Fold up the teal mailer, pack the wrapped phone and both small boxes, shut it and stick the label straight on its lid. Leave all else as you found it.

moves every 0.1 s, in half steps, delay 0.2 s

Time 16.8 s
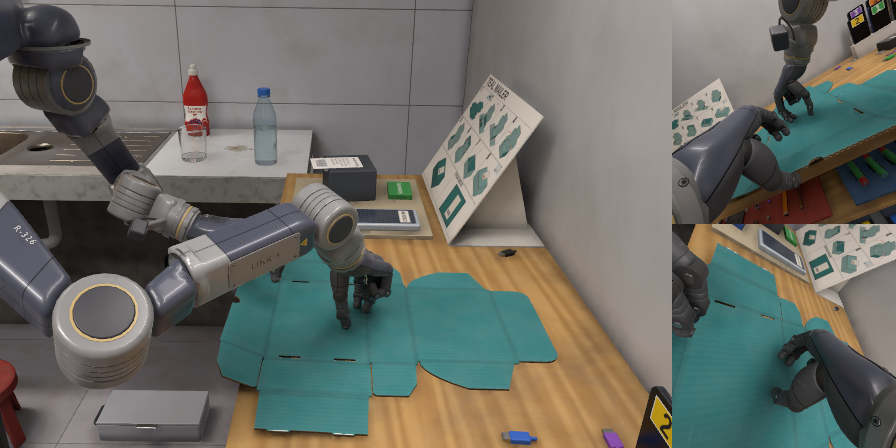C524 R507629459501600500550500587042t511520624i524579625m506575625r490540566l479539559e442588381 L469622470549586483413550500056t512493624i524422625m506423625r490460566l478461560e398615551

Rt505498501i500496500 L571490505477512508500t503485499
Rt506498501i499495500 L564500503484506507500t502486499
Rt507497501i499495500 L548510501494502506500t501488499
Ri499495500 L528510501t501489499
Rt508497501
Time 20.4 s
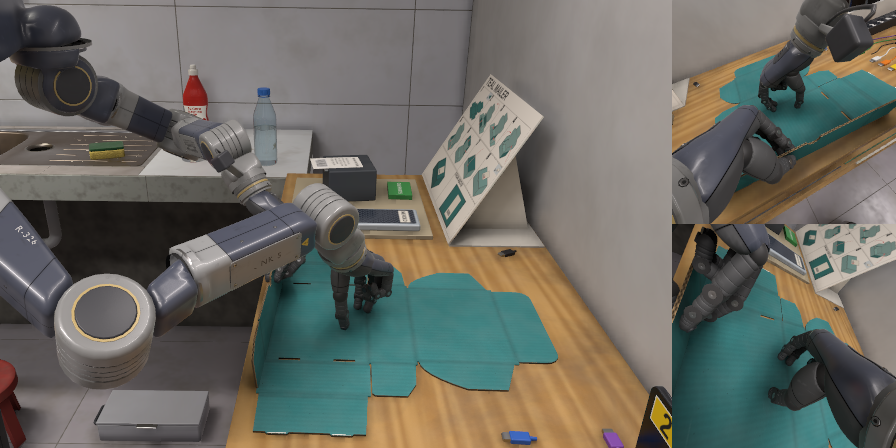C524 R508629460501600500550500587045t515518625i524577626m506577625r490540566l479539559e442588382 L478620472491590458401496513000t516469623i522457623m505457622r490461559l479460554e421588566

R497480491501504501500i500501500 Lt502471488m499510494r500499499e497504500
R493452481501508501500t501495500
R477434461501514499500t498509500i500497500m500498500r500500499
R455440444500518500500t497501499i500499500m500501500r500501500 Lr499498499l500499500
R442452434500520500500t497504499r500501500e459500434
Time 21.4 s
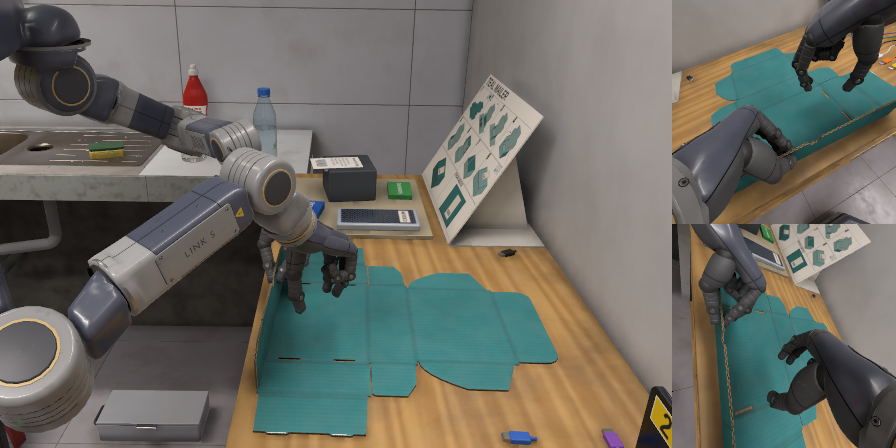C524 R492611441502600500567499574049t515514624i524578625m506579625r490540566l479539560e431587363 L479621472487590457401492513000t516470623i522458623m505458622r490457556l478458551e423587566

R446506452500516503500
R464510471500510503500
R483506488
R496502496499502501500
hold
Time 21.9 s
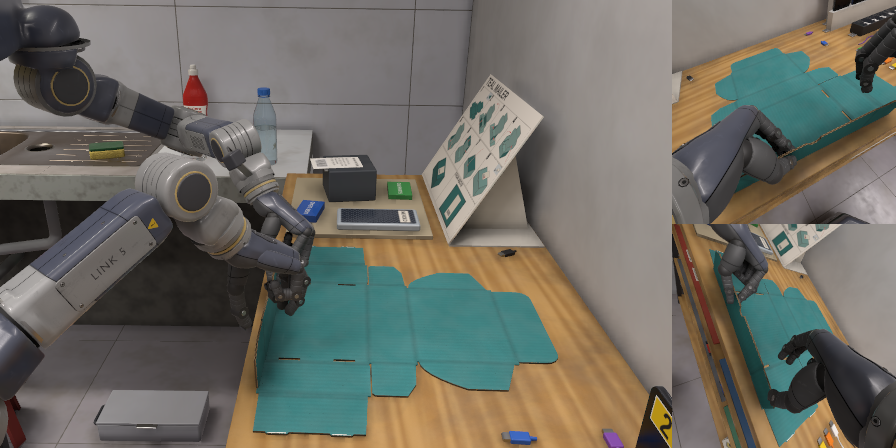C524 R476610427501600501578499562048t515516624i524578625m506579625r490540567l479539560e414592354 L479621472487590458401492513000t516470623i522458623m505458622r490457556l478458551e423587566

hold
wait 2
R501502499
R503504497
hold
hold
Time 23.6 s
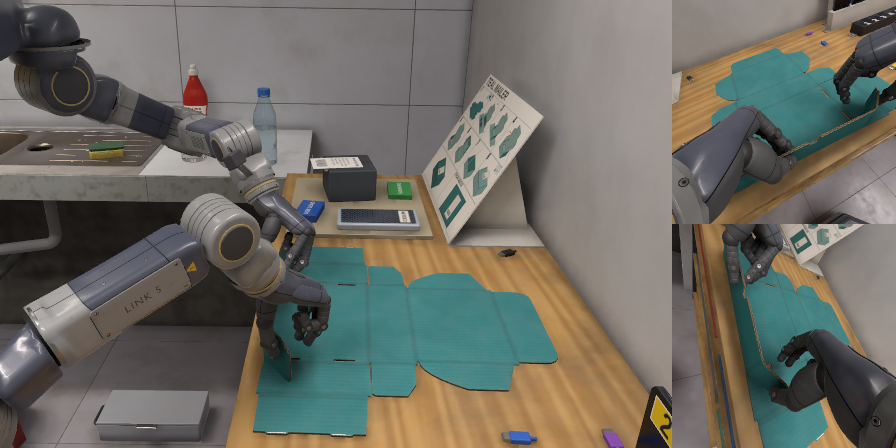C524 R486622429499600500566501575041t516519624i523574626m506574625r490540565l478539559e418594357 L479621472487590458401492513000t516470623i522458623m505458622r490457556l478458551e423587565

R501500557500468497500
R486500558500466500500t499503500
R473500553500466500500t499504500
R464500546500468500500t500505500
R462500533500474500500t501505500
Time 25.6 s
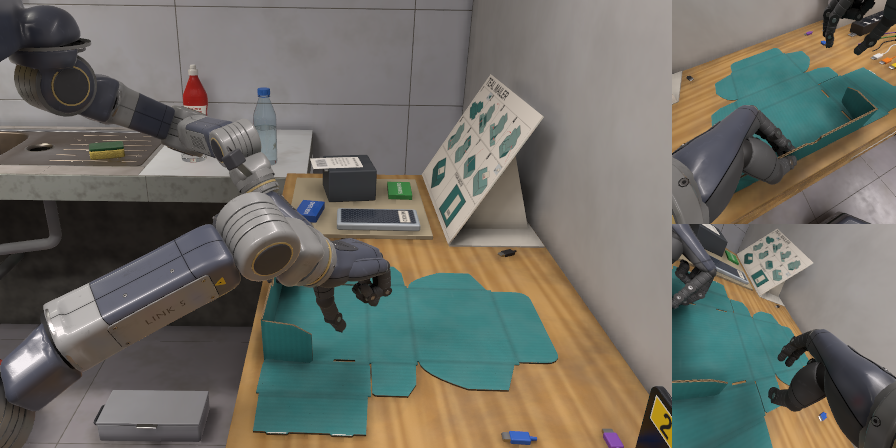C524 R508605422521595524565468569042t515518625i523575626m506575626r490540566l478539559e419594358 L479621472487590458401492513000t516470623i522458623m506458622r490457556l478458551e423587566

R552530464528496492500 L513448499501498513500
R535522475519498493500 L514446500500498514500e536454494
R516510488510500496500 L514446500500498514500
R503502497 L511452500501498513500
L506470500500500508500
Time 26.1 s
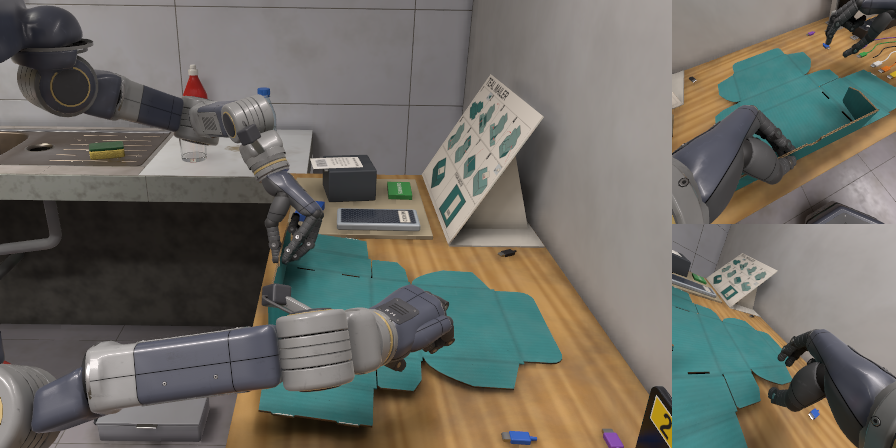C524 R525612411528583548563446557042t515518625i523575626m506575626r490540566l478539559e421599365 L482610471480589458402483512000t516470623i522457623m506458623r490457556l478458551e430579564

hold
hold
hold
Lt504471489
L497500500
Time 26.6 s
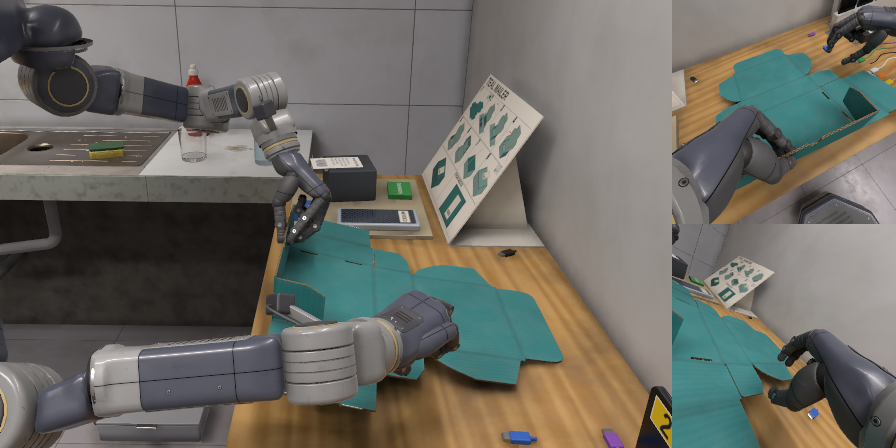C524 R526612411528582549562445556042t515518625i523575626m506575626r490540566l478539559e422599366 L484604471474587458403477511000t516470623i522457623m506457623r490457556l478458551e434574562

R496498501 L494500500
hold
R497498503
hold
hold
R501514501506498497500t500497500i500503500m500504500 Lt504471488m498511492
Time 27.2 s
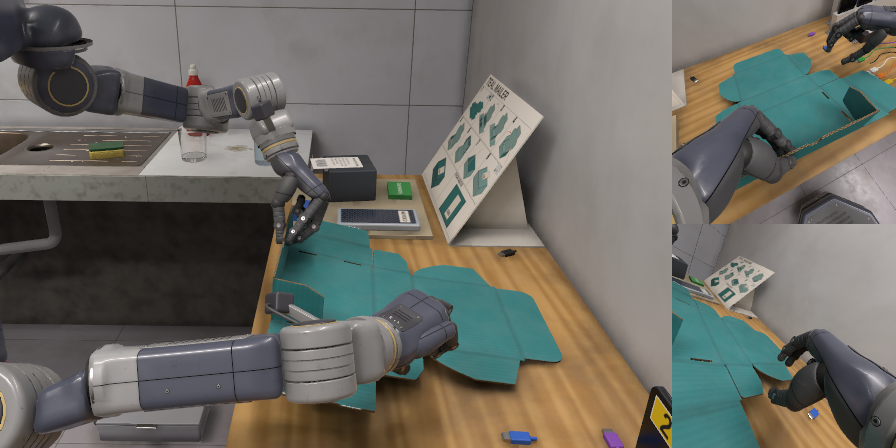C524 R526612411528582549562445556042t515518625i523575626m506575626r490540566l478539559e421599366 L483604471474587458403477511000t516470624i522457623m506457623r490457556l478458551e434574563

R504528502510496496500t500495500i500505500m500506500
R506536503511494495500
R504538504509496495500
R503540506506498497500
R500540508
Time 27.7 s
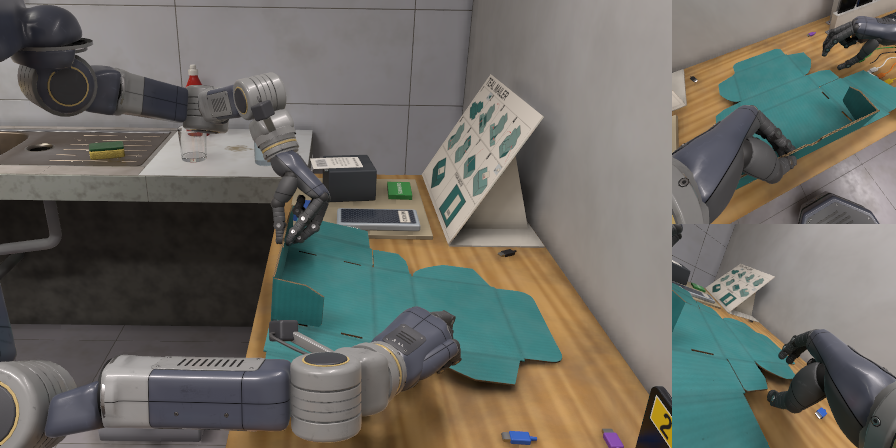C524 R527618412529578556559440554051t515514625i523580626m506580626r490540566l478539559e422601369 L483604471474587458403477511000t516470624i522457623m506457623r490457556l478458551e434574563

R498524518e504502507
R498506527 L497504500
R499498531 L491522503500498494500
R498498532 L486540502500498489500
R497498523 L482548501499500487500
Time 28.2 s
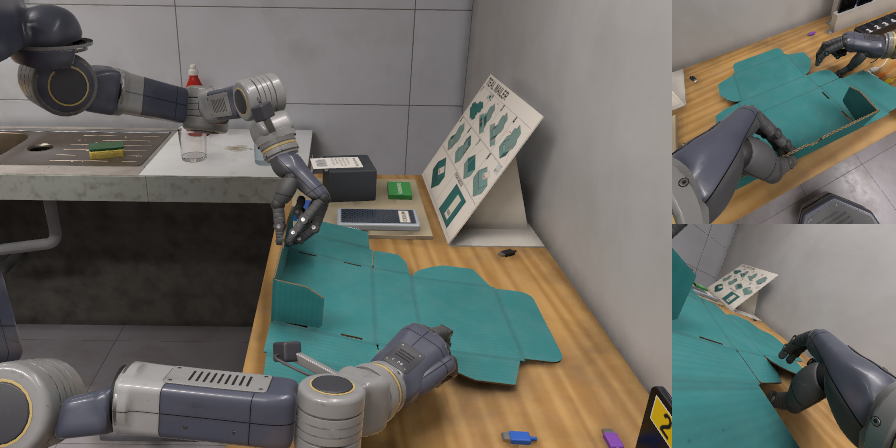C524 R528625417529577557558438553052t515513625i523580626m506581626r490540566l478539559e423603372 L483605471475587458403477511000t516470624i522457623m506457623r490457556l478458551e434575563

L482550501500500486500e469536511
R499498501 L482550501499500484500e466534510
R499494501 L483548500499500487500
R495484513 L489538500500500492500
R492472524494500500500 L494526500
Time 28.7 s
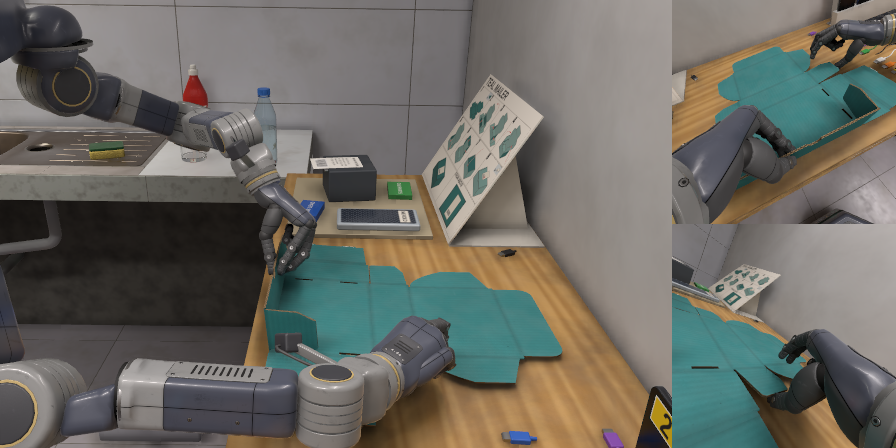C524 R528625420529577557558438553053t515513625i523580626m506581626r490540566l478539559e423605374 L479618471487590458401490511000t516470624i522457623m506457623r490457556l478458551e425584565

R492462535487498501500t501501500 L496522501
R495458547480498500500 Lt502470488m498510494
R497466558479498498500e519476488 L499520501
R498478565479498498500e524472494
R498496568479496498500t502502500e530476505
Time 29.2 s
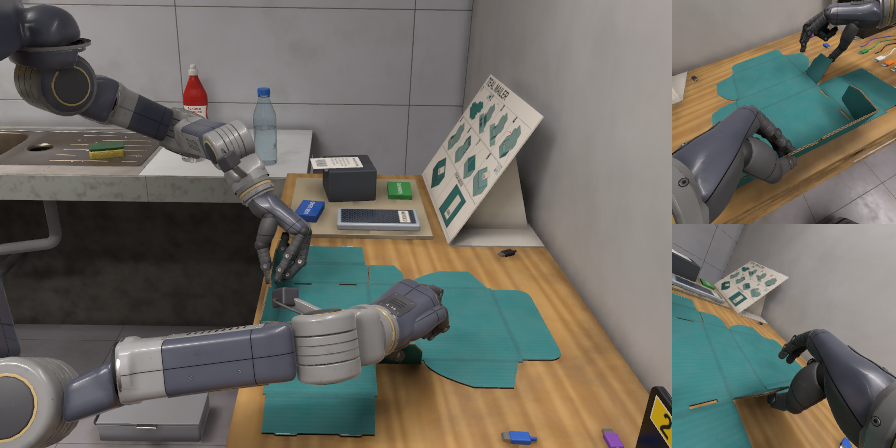C524 R526616429529582549557444560053t514512625i523580626m506581626r490540566l478539559e424603372 L478621471490590457401494511000t516470624i522458623m506457622r490457556l478458551e422588566

R500510566480494500500
R501526562484492501500t502502500
R503536552490490504500t502502499
R502538534494494506500
R501526516
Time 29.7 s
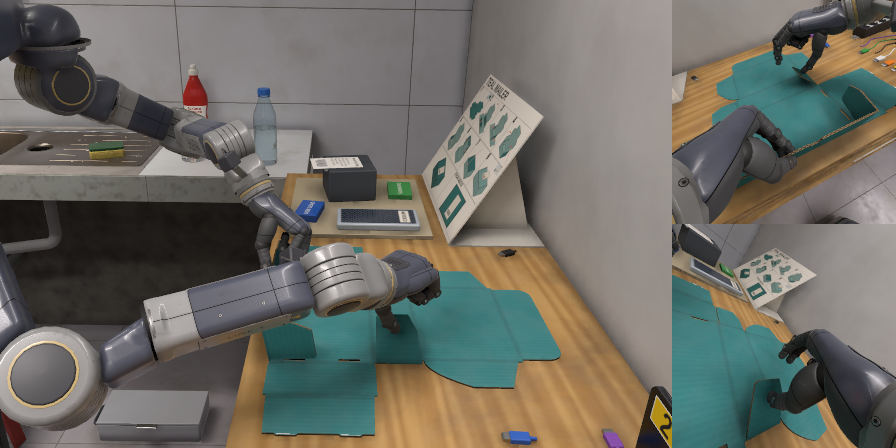C524 R526619446527590535553456572052t515513625i523580626m506581626r490540566l478539559e431597374 L478621471490590457401494511000t516470624i522458623m506457622r490457556l478458551e422588566

R499494490501504499500
R498460463507506496500
R496446435514508495500t500499501e473504463
R489444419516508493500t499499501
R478446416510506493500
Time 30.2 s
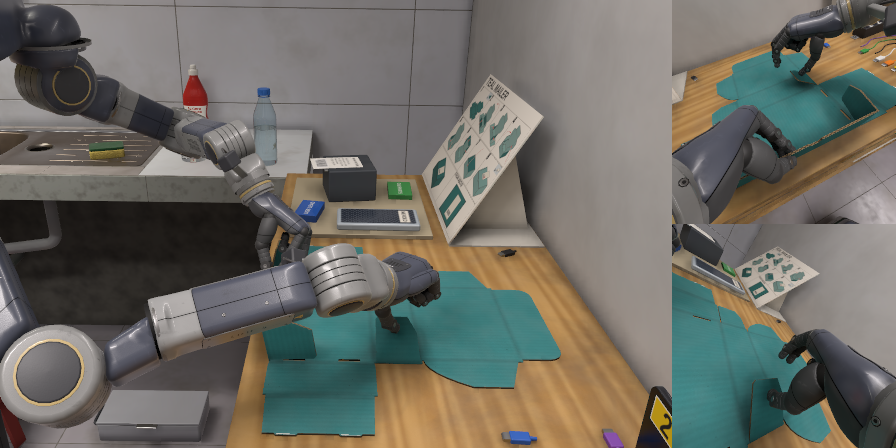C524 R526618444527589536554455571051t516515624i523580626m506581626r490540566l478539559e432597375 L478621471490590457401494511000t516470624i522458623m506457622r490457556l478458551e422588566

R467452421506504492500t499499500
R451468425504502493500
R438482426504500493500e433524473
R432490429506498494500e427526478
R431494430507498496500e428528488
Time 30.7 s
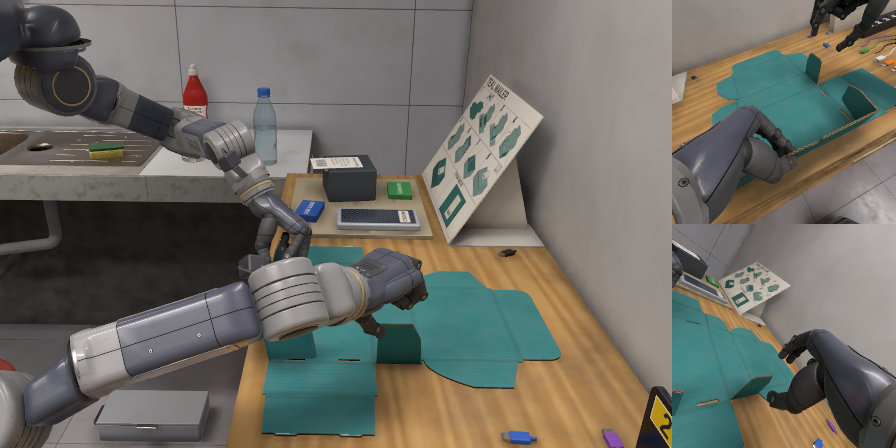C524 R519606424535584542554446564052t515513624i523580626m506581626r490540566l478539559e419601365 L478621471490590457401494511000t516470624i522458623m506457622r490457556l478458551e422588566

R429498432507500496500
R429500432507500496500
R428512433506498494500
R431522439506498494500
R443526452506498497500
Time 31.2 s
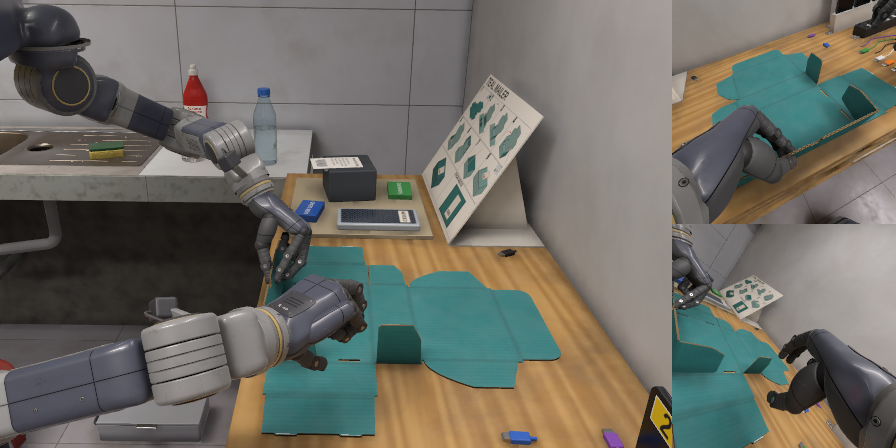C524 R498604403540578547550438560052t515513624i523580626m506581626r490540566l478539559e398610363 L478621471490590457401494511000t516470624i522458623m506457622r490457556l478458551e422588566

R460522469504498499500e466514513
R479514484
hold
hold
hold
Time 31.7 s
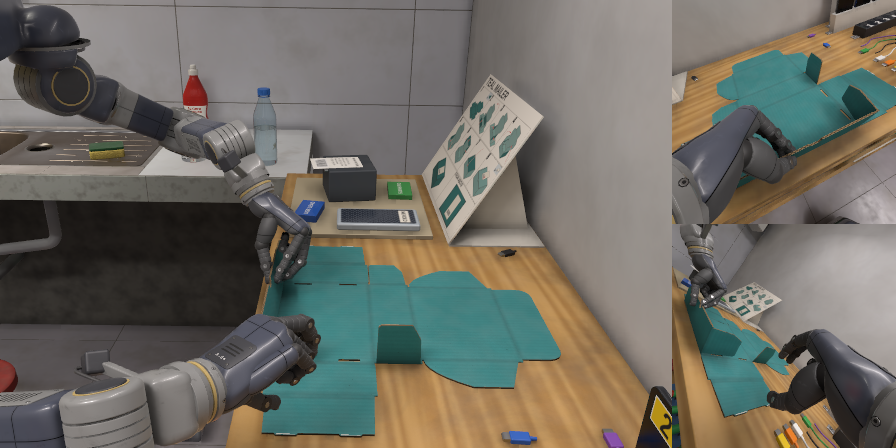C524 R487609393542575550548434558052t515513624i523580626m506581626r490540566l478539559e387615368 L478621471490590457401494511000t516470624i522458623m506457622r490457556l478458551e422588566

hold
hold
hold
R503500500
hold
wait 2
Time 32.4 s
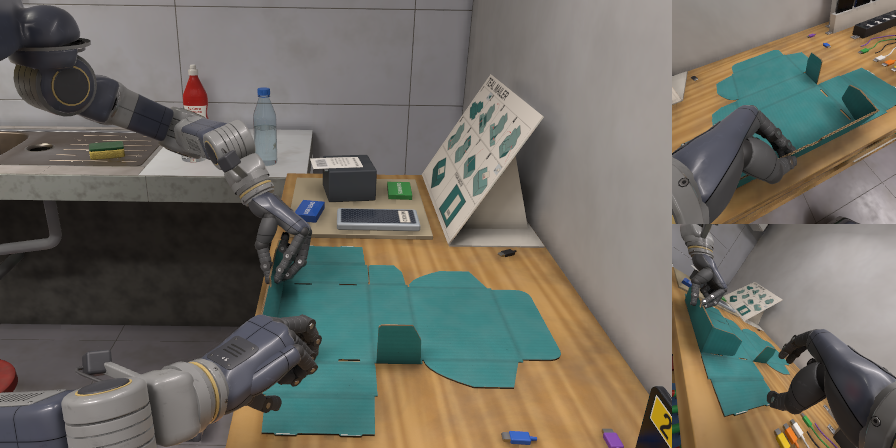C524 R487609393542576550548434558052t515513624i523580626m506581626r490540566l478539559e387615368 L478621471490590457401494511000t516470624i522458623m506457622r490457556l478458551e422588566

R500516500501500499500t500505500i500495500m500495500 L499510501
R503534500503498497500 L499500501
R504544502503498497500t500501500i500499500m500499500 L504484502501500507500
R501546504503498497500t500508499i500496499m500496499r500500499l501500499 L510468502500500511500
R498546510503498497500t500502500i500499500m500498500r499500500l501500500 L511456500500500511500e533460497
R498542516t500505499i500496499m500496499r500500499 L510456499500500511500
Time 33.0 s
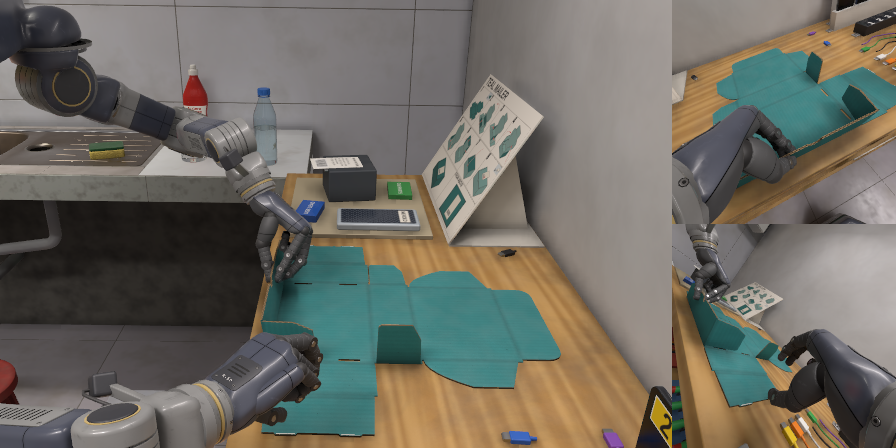C524 R488615393543574552547433558045t515517624i523576626m506577626r490540566l478539559e387617371 L479619471488590458401491510000t516470624i522457623m506457623r490457556l478458551e423587565

R498528530t500498500i500501500m501500500r500500501l500500501 L511456500500500511500
R498512541m500501500 L510464502501502510500
R499502540e494506511 L500494500500502503500
R499500528 L490524501499500493500
R497498514 L484538501499500490500
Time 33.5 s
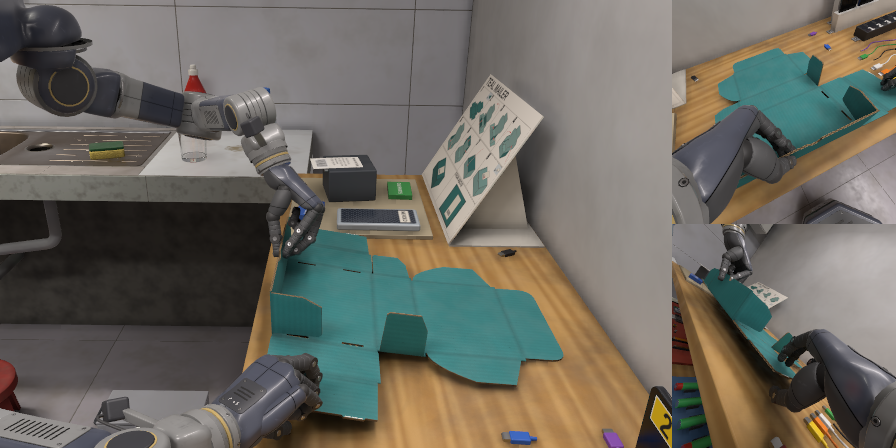C524 R488624398543573554545431557039t515520624i523574625m506574625r490540566l479539560e386620377 L482609471479588458402482510000t516469624i522457623m506457623r490457556l478458551e431578564

L483540500500500489500
L484540501499500487500e470528506
R499496501 L486540500499500490500
R500478506t500500501 L490534501500500494500
R500456508 L494526500
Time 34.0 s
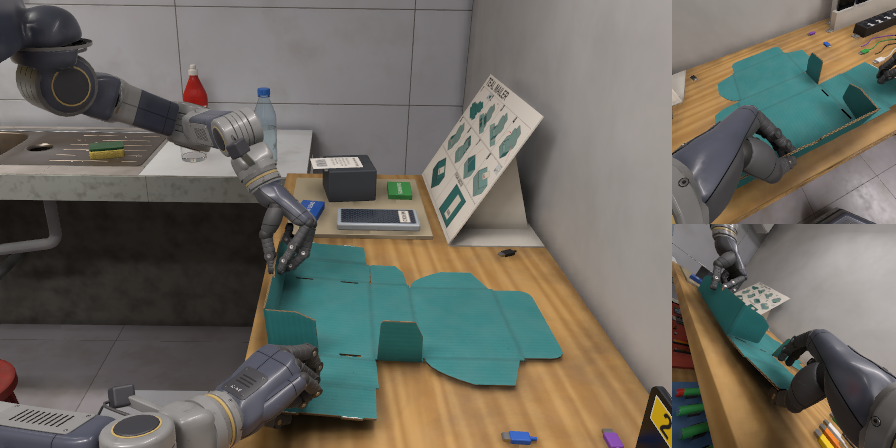C524 R488624403543573553545432557042t515518624i523575625m506575625r490540567l479539560e385620378 L479618471486590458401490511000t516469624i522457623m506457623r490457556l478458551e425585565

R498440518t499501501
R501434530497500503500 L499520501
R505436543491500508500
R506440552486500511500t500502499e531474454
R504448562483500514500t500503499e539466449
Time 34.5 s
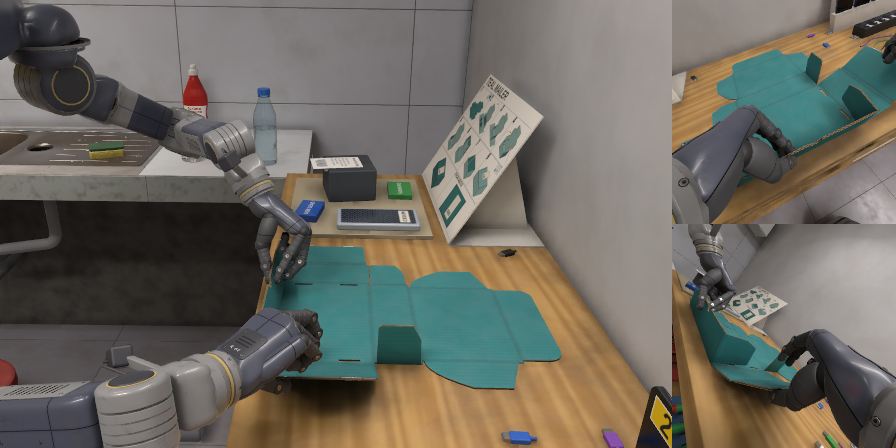C524 R488612407542574553546432558043t515517625i523575625m506575625r490540567l479539560e387619375 L478621471490590457401494511000t516470624i522458623m506457622r490457556l478458551e422588565

R504458568481500515500t500504499e551462455
R505470575481500515500e560460465
R505478575483502514500e564460475
R503486564490502510500t501503500e551470487
R500494541494500506500
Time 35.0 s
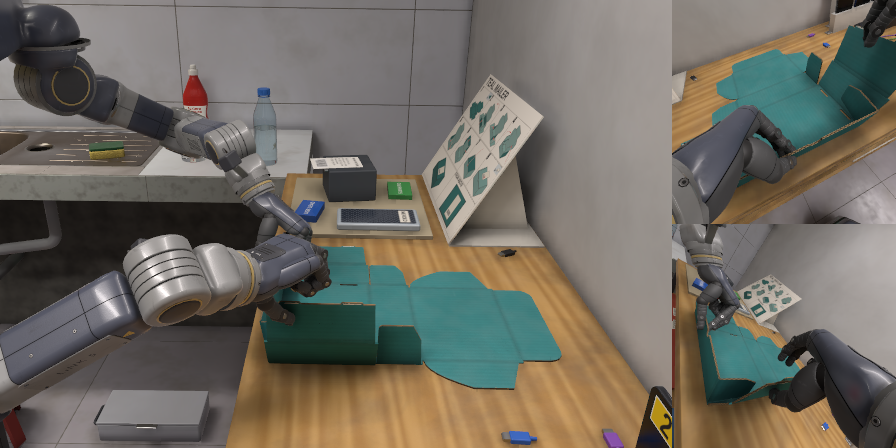C524 R489600424532586539553450568042t514518624i523575625m506575625r490540567l479539560e399609363 L478621471490590457401494511000t516470624i522458623m506457622r490457556l478458551e422588565

R502498493496502504500
R501496446494504506500
R502494415490508510500
R501492411487512512500
R494488445491518517500t501500499e499470470
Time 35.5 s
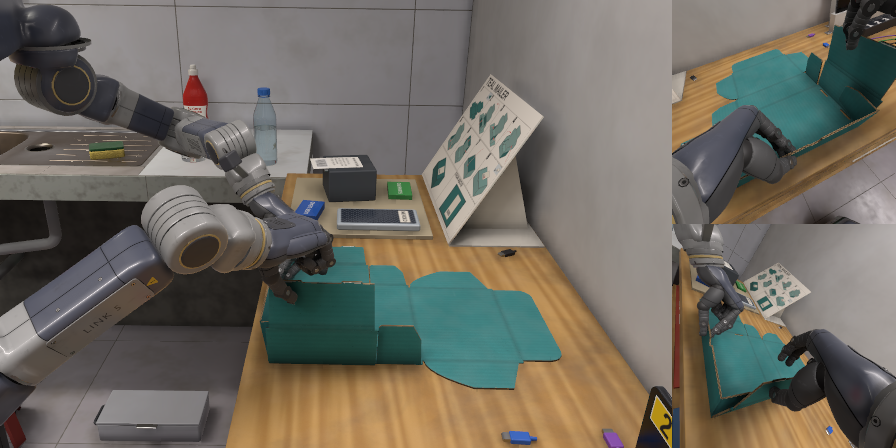C524 R489598427526591532558459570040t515520624i523575625m506575625r490540567l479539560e406604360 L478621471490590457401494511000t516470624i522458623m506457622r490457556l478458551e422588565

R486486488495526518500t501499500e509472478
R480486525498528521500t500498500
R475486543501528521500
R473486550504530521500
R473488553504530521500
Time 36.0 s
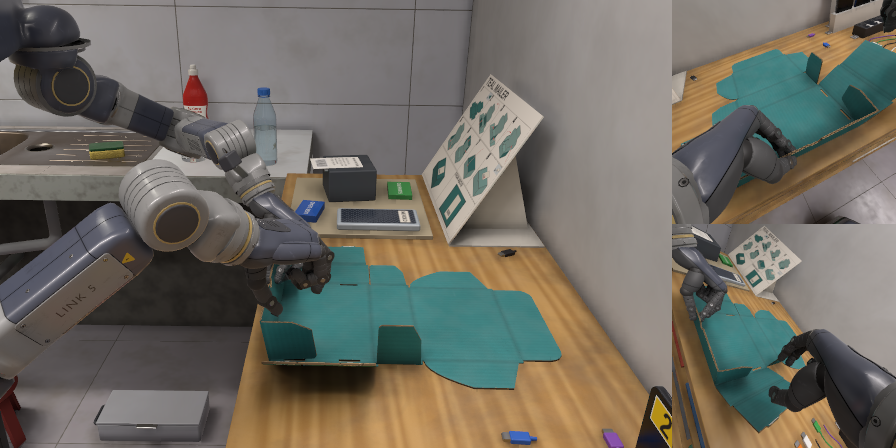C524 R487596416518596522574472562040t516520624i523575625m506575625r490540567l479539560e407597353 L478621471490590457401494511000t516470624i522458623m506457622r490457556l478458551e422588566

R475492552505528520500
R477498555508528520500
R484514559512528519500
R491530561517526517500e523516533
R497542564521526516500e512528536
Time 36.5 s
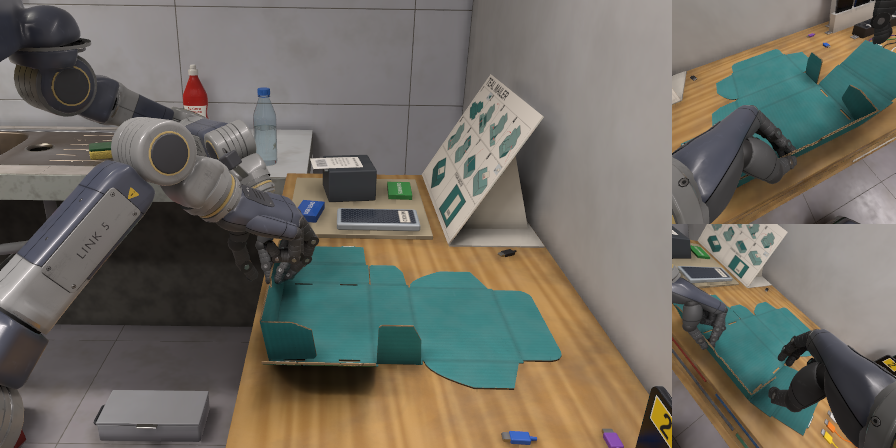C524 R479593431503597523593488536041t515519624i523575625m506575625r490540567l479539560e418593356 L478621471490590457401494511000t516470624i522458623m506457623r490457556l478458551e422588565

R498546562519524515500e503536541
R499540554517520512500e499534537
R498528538513514507500
R500514520507508504500
hold
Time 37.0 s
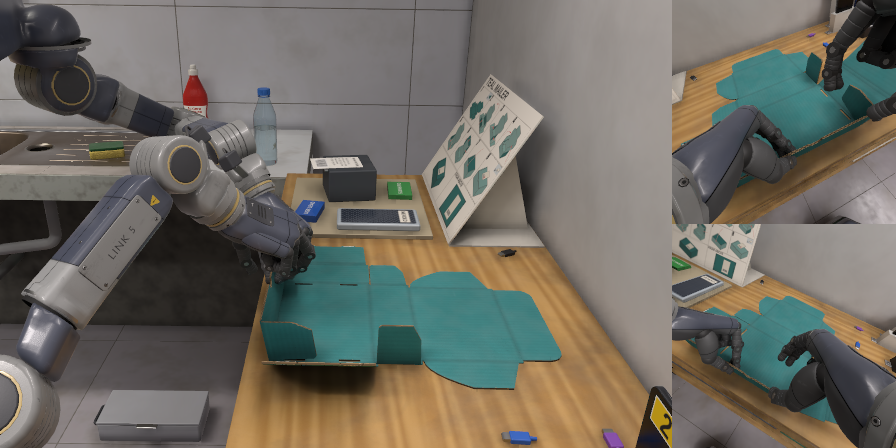C524 R477602447497593538599498514041t515519624i523575625m506575625r490540567l479539560e422600366 L478621471489590457401494511000t516470624i522458623m506457623r490457556l478458551e422588565

hold
hold
hold
R500512500t500504500i500496500m500496500
R500526500t500505500
R500536500i500496500m500495500
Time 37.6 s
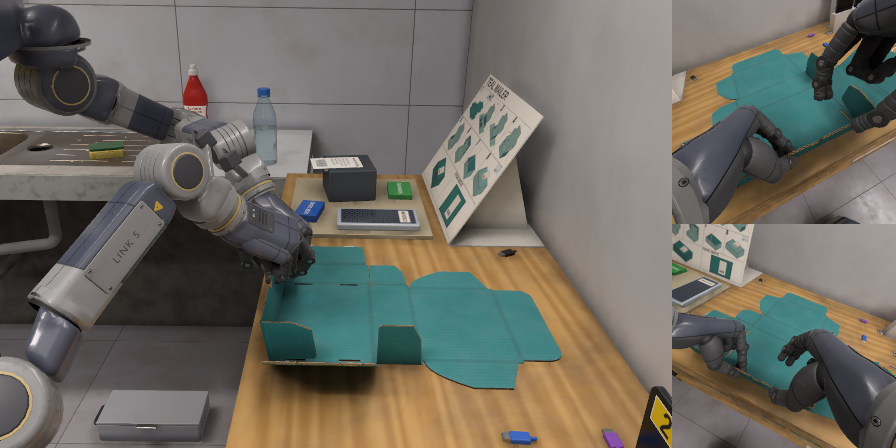C524 R477605451496591542600500509041t515519624i523575625m506575625r490540567l479539560e421601368 L478621471490590457401494511000t516470624i522458623m506457623r490457556l478458551e422588565

R500540500t500504500i500496500m500495500
R501542499t500503500i500496500m500495500
R501540499t500503500i500496500m500495500
R499532499t500504500i500496500m500495500e479514501
R499522499i500496500m500495500e484508498
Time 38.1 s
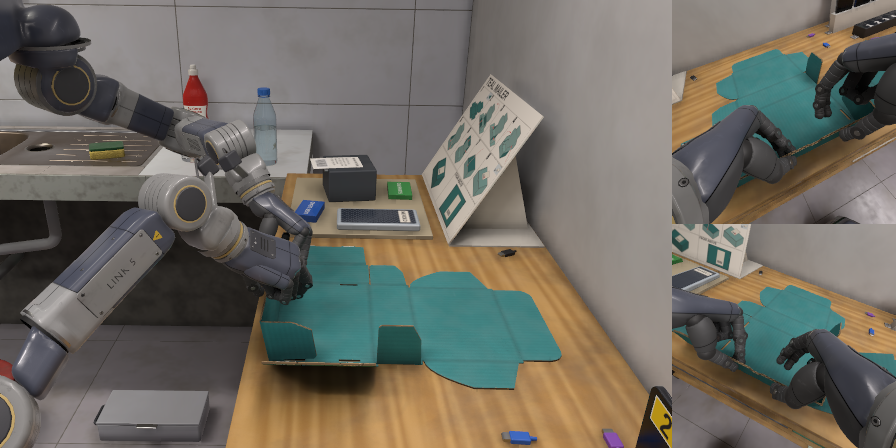C524 R478615450496591542600500509028t515525624i523568625m506567625r490540567l479539560e415607369 L478621471490590457401494511000t516470624i522458623m506457623r490457556l478458551e422588565

R500514500t499504500i500496500m500495500e492504500
Rt499504500i500496500m500495500
R500504500t500504500i500495500m500495500
R500504500t500502500i500495500m500495500
R500504500t500499500i500495500m500495500
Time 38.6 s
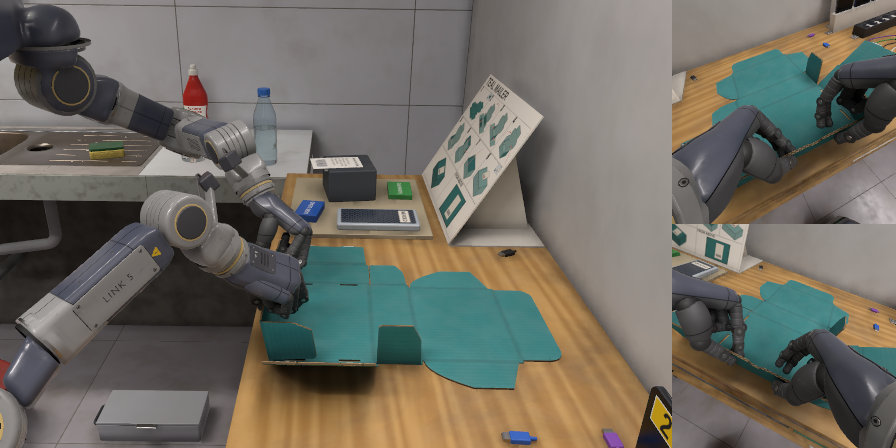C524 R478620450496591542600500509016t515530624i523562625m506560625r490540567l479539560e411609370 L478621471490590457401494511000t516470624i522458623m506457623r490457556l478458551e422588565

R500504500i500495500m500495500
Ri500495500m500495500
R500502500i500495500
R500502500i500495500
Rt501510498i499497498m500497498r500500499l500500499
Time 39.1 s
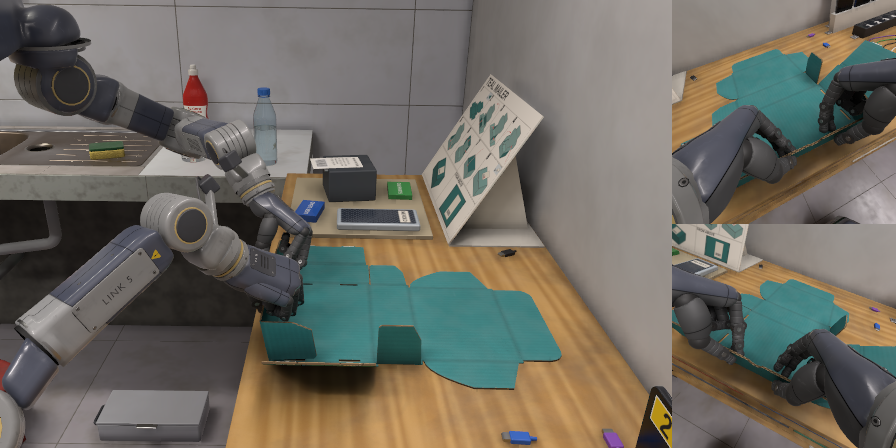C524 R478621450496591542600500509009t515530624i523555626m506552625r490540567l479539560e410610370 L478621471490590457401494511000t516470624i522458623m506457623r490457556l478458551e422588565

Rt500505500i500498500m500499500l500500499
Rt500502500
Rt501512496i499495498m500496498r500500499l500500499
Rt503524491i497488495m499490494r500500497l501500497 Lt501478493i497507497m499508496
R506506500500500506500t504531486i496486493m499487492 L496514501501500501500t500492498i499502499m499503499
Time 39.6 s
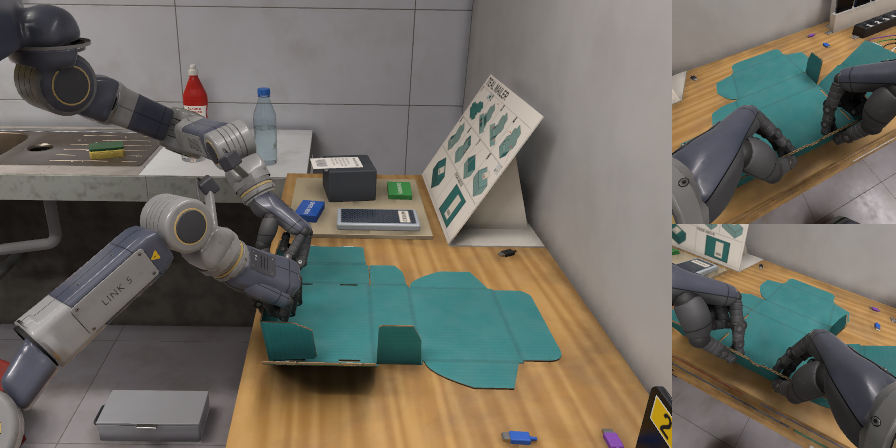C524 R477621450496591542600500509003t515532625i523551626m506550625r490540566l478539559e410610370 L478621471490590457401494511000t516470624i522458623m506457623r490457556l478458551e422588565

R510510499501500513500i497488494m499489493r500500497 L496510501t500501500i500499500m500499500
R510516499501500516500t504531486m500490494r500500497l501501498 L497506500500500500500t500502500i499498501m500498500
R508518500500502514500i495491496l501501498 L497500500t500503500i501496502m501496500
R506516500498502510500r500500497l500500498 L496496498t500504499i502493502m501495500
Rm499489494r500500497l500500498 L496490498t499510500i500479500m501482501r500500503l501502502
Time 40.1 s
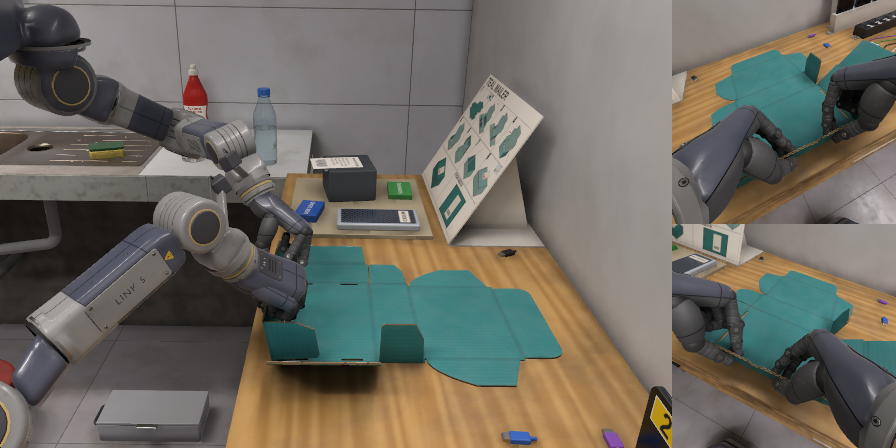C524 R478622450489589543599508509000t516533624i524545623m506546623r490540561l479540555e413608370 L479621471490590457401494511002t516472624i522456624m505455623r490457556l478458551e422588565

R503516500 L494468500503504494500t499515500i500468498m501472501r500501504l500501503e510480507
Rr500501498l500501498 L493446504506506489500t499511501i500471498m500478502r500502507l501502506e514466512
L492444518513514488500t500503501i500485500m500487502r500501504
L492456532521520491500t500497501i500498502m499496501r500499503l500500503
Ri494490495r499501499l500501499 L493470539523524492500t500495500r500500502l500500502
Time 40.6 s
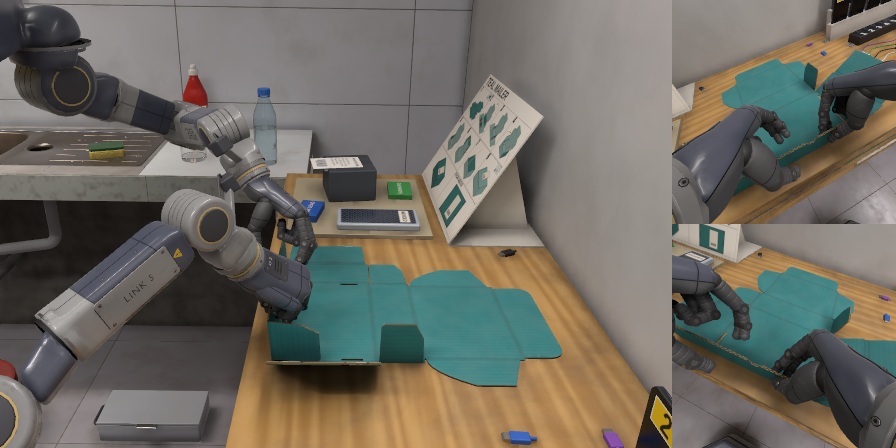C524 R479622450487589543599511509000t516534624i525546624m506546623r490540558l479540553e415607370 L478614472493591459401498513043t515485624i523427624m507429624r490459560l478460554e423584567

L496482540523526492500m500499500r500500502
L499488540521528493500
Rr500501499 L502492540520530492500r500501501l501500501
L505498540517530492500r500501501e481470521
L506502538517530492500
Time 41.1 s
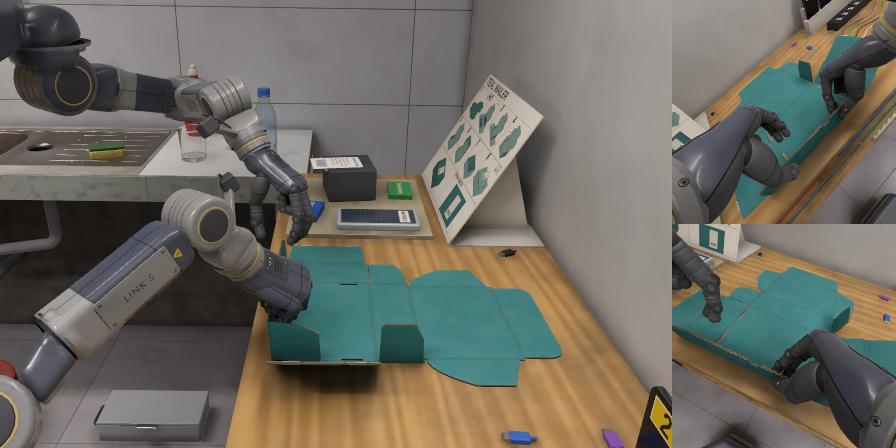C524 R479622450487589543599511509000t516534624i525546624m506546623r490541557l478541551e415607370 L476606484494598482407501538042t515482624i523424626m506425625r490459565l478461559e423572573

L508504537516530490500r500500501
L506508536514530492500
L504516527511522495500
L502520517507514496500
L501514507
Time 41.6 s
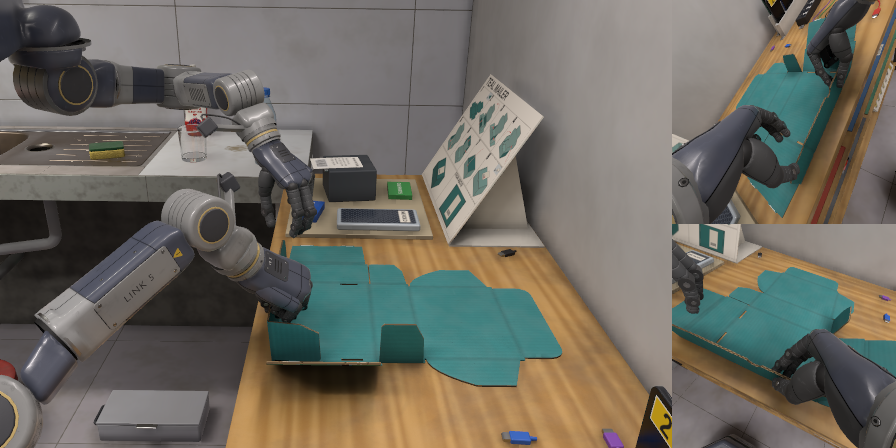C524 R479622450487589543599511509000t516534624i525546624m506546623r490542556l478541551e415607370 L478608495499600498421501562042t515481624i523424626m507425625r490459566l479461559e417566578

L500506503500502500500
hold
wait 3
L500498497
hold
L501500499
